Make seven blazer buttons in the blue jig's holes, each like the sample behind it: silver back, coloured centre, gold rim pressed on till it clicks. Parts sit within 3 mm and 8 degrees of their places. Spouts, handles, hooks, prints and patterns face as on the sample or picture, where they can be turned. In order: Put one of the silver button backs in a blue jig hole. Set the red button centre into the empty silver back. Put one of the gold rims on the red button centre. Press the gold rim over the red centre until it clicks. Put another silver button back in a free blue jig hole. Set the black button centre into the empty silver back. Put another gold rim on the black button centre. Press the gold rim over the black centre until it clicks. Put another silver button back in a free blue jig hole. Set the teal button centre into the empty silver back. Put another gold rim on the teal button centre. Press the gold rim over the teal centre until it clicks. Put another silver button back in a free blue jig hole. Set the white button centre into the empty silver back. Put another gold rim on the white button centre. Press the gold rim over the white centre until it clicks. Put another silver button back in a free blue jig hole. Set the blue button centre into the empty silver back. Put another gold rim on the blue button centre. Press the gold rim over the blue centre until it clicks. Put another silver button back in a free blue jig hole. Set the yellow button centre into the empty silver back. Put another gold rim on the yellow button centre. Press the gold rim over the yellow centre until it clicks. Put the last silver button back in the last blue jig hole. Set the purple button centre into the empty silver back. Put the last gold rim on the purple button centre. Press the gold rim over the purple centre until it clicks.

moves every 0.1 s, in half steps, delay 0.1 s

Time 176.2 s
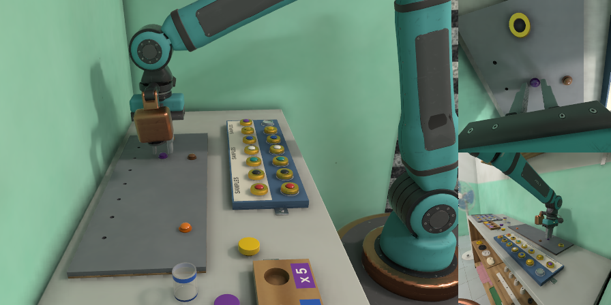C524 R462596465500600500600500503025

hold
R502500500
R502498500500500500495
hold
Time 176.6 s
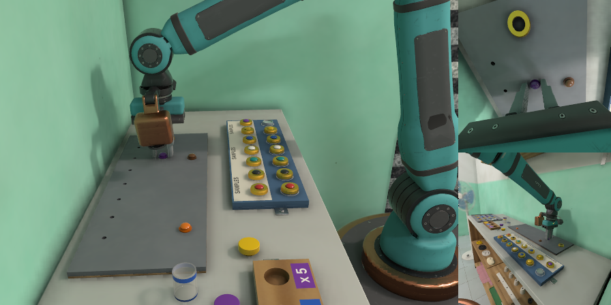C524 R462597465500600500600500503025

hold
R502498502500500500495
hold
R502498502500500500495
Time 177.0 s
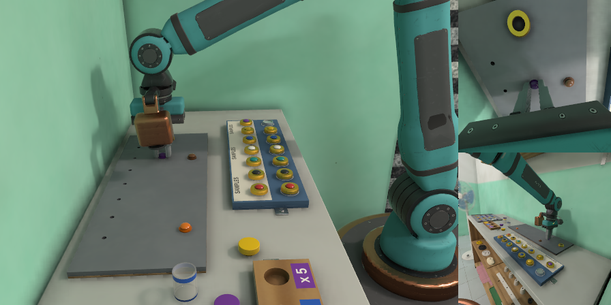C524 R462597465500600500600500503016

hold
R502498500500500502495
hold
hold
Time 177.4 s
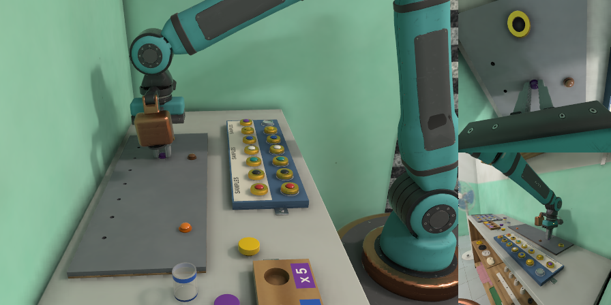C524 R462597465500600500600500503015

R502498500500500500500
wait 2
R502476500
R504452502
R520438515
